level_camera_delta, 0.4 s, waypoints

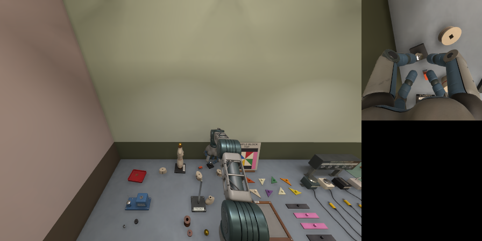R 248 783 688, 0 100 0, -70 -1 -72, 38, tips 0 -29 157, 28 0 157, 0 29 158, -29 0 157. Base. Camera 868, 0 51 86, 100 0 0

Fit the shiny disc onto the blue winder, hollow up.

R507515509501501499500i500500500m500500500r500500500 B500500501
